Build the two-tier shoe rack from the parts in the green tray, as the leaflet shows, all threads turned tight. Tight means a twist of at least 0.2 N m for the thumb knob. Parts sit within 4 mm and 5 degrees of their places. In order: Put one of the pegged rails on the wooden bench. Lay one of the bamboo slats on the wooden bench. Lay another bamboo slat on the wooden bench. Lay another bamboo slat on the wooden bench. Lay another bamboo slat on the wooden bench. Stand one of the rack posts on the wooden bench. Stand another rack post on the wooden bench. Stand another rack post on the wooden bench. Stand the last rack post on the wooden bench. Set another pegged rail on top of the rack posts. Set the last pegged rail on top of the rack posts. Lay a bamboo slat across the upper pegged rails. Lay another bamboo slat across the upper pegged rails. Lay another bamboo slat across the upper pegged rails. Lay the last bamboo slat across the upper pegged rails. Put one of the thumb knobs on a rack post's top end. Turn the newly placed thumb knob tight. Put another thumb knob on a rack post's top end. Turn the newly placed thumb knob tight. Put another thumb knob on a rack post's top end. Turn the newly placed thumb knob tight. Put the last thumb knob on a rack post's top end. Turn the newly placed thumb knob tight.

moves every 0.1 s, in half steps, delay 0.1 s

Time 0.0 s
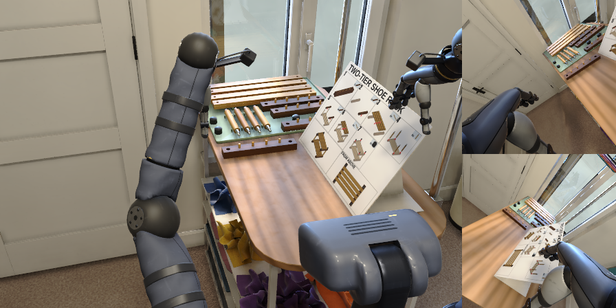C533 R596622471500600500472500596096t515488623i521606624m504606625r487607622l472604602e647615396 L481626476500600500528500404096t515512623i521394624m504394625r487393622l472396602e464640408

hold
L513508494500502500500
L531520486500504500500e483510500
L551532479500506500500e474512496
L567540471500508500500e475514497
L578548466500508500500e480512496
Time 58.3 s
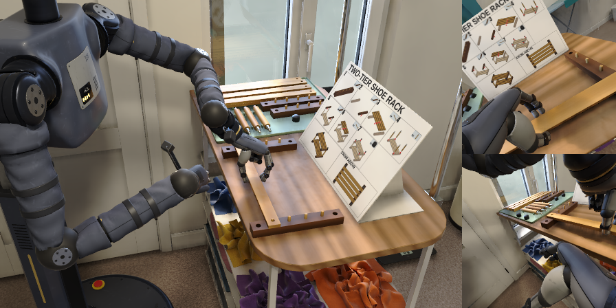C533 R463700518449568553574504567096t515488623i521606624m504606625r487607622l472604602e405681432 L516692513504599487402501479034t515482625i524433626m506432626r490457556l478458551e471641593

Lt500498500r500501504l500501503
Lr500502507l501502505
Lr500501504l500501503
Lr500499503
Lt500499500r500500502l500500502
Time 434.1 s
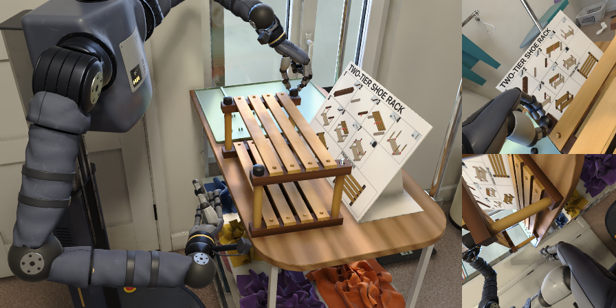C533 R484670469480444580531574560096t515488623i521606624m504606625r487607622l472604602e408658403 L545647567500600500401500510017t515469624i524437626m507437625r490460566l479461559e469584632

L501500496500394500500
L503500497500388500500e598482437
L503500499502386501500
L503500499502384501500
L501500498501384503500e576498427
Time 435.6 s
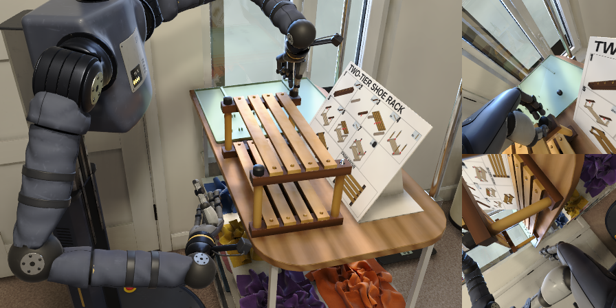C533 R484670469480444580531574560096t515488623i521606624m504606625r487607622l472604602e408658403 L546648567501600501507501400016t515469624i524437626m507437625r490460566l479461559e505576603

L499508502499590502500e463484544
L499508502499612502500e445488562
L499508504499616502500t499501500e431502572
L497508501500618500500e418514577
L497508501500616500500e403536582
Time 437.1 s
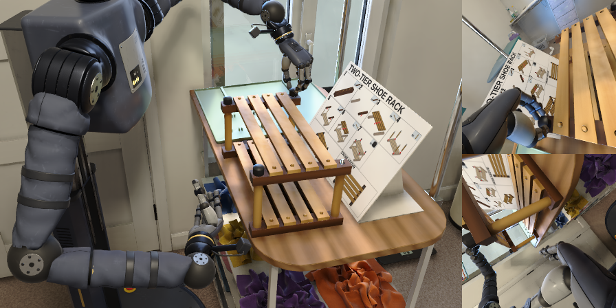C533 R483670469479444580532574560096t515488623i521606624m504606625r487607622l472604602e408658403 L545649567501600501432499573017t515469624i524437625m505438625r490460566l479461559e468583633

L503506503500576500500
L501506503500582500500
L502508501499596502500t498501501i500500499
L502508501499610502500m500499500
L502506501499616502500
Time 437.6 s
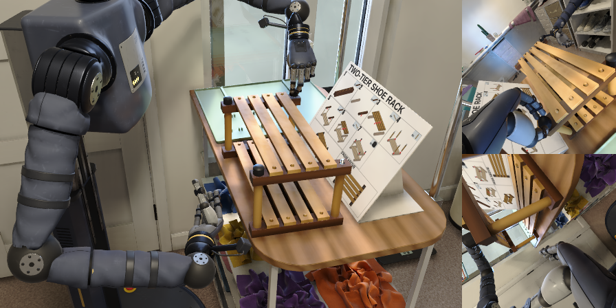C533 R483670469480444580532574560096t515488623i521606624m504606625r487607622l472604602e408658403 L546649567501600501504499600017t515470625i524437625m506438626r490460566l479461559e480584627

L502506501499618502500t499500500e588498429
L503506499502618501500
L503506499502616501500
L503506499501616503500i500501500e560498429
L502504501501606503500m501499500
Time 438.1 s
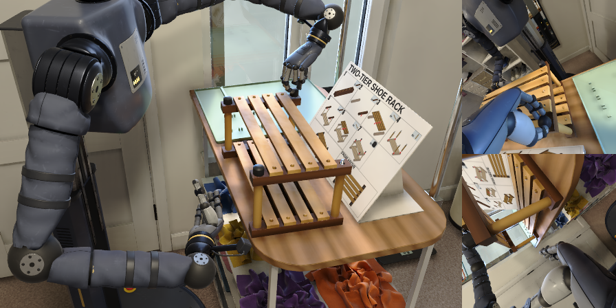C533 R483670469480444580531574560096t515488623i521606624m504606625r487607622l472604602e408658403 L546649567501600500590499545018t515470625i524437625m506437625r490460566l479461559e501584610

L502496501502566501500
L500490500
L499490502t499499499i500502500
Lt500499499i500500501m499501500
L500498500t501499500
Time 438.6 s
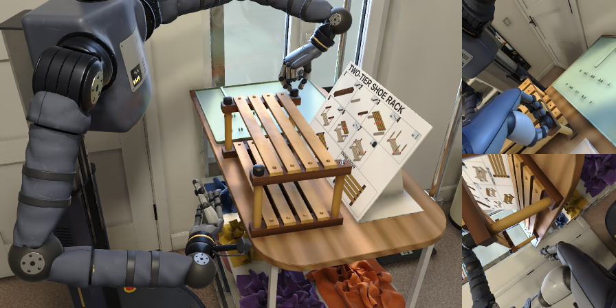C533 R484670469480444580531574560096t515488623i521606624m504606625r487607622l472604602e408658403 L546647567501600500600499506017t514469624i524438625m507436625r490460566l479461559e506583603

Lt501500500
Li500500499
hold
L499500502500472500500
L499500502500426500500e477500532
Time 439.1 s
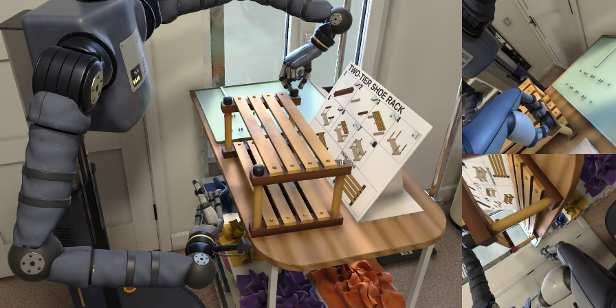C533 R484670469480444580531574560096t515488623i521606624m504606625r487607622l472604602e408658403 L546647567501600500600499508017t515469624i524437625m506437625r490460566l479461559e506582603

L499502502500396500500
L499500502498388499500
L499500504498386499500e431504572
L497500501498386499500
L498500499499386497500e413500569
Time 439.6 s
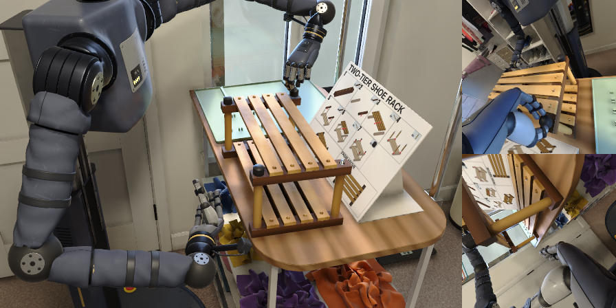C533 R484670469480444580531574560096t515488623i521606624m504606625r487607622l472604602e408658403 L546647568500600501550499587017t515469624i524437625m506437625r490460566l479461559e495584616

L498500499499386497500
L498498499498394499500
L498498499498406499500
L498500499499416497500e446496524
L499500497499422497500
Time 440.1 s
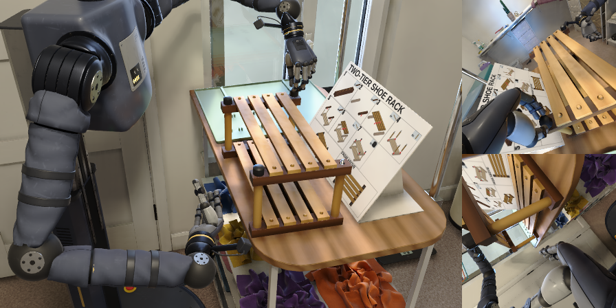C533 R484670469479444580531574560096t515488623i521606624m504606625r487607622l472604602e408657404 L546647568500600501458499591017t515469624i524437625m506437625r490460566l479461559e474584630

L499498497498426499500
L498500499500428500500
L498502499500428500500
Re500498500 L501500498500428500500e504508500
L503500499500426500500
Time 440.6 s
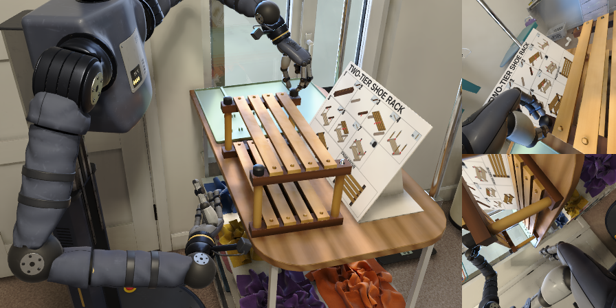C533 R484670469480444580531574560096t515488623i521606624m504606625r487607622l472604602e408658403 L545648567500600500410500544017t515469624i524437625m506437625r490460566l479461559e467584633

L501500498501420498500
L501500498501410498500
L501500498500402500500
L503500499500394500500e593484444
L503500499500388500500
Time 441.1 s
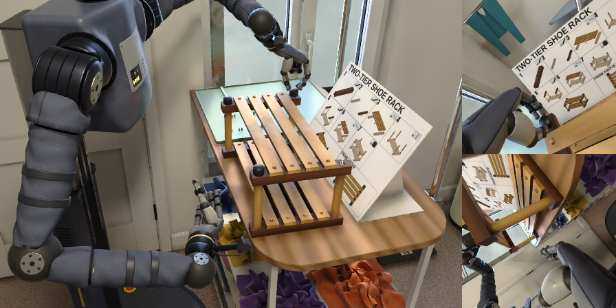C533 R484670469480444580531574560096t515488623i521606624m504606625r487607622l472604602e408658403 L545648567500600499406500465017t515469624i524437625m506437625r490460566l479461559e478584628

L503500499502386501500e597490422
L501502498501384503500
L501500498501386503500e572500425
Re497508501 L498504499501400503500
L500508500501442503500e529504464
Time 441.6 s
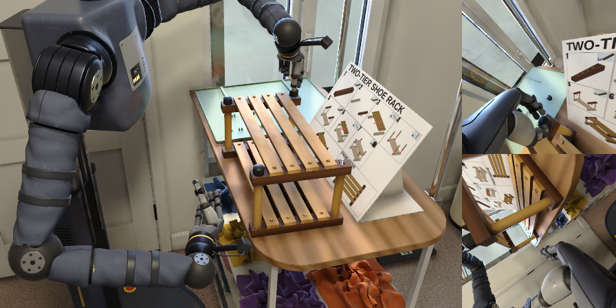C533 R484670469480444580531574560096t515488623i521606624m504606625r487607622l472604602e408657404 L546648567501600500483500402017t515469624i524437625m506437625r490460566l479461559e500583611

L497512501501494503500e505496493
L497508501500554500500e480490522
L497506501499594502500e457494550
L497506501499612502500t499499500
L499508502499616502500t499494499i499502500m500502500r500500499l500500499e421498574
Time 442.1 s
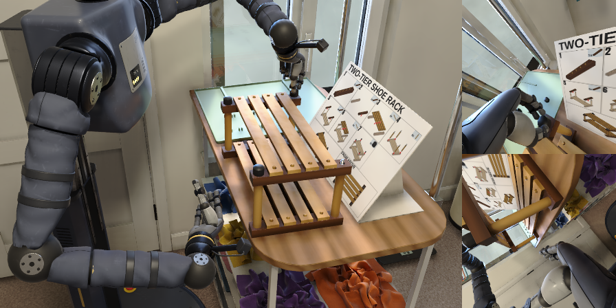C533 R483670469479444580532574560096t515488623i521606624m504606625r487607622l472604602e408658404 L546649567501600500454500411017t516469624i524437625m506437625r490460566l479461559e499582612

L499506502500616500500t499493498m500503499r500500497l500500497e408502575
L497506501500614500500
L497508503502610501500i500502499r500500497
L499508504500604500500t499495499r500500497l500500498
L499506504500592500500l500499498
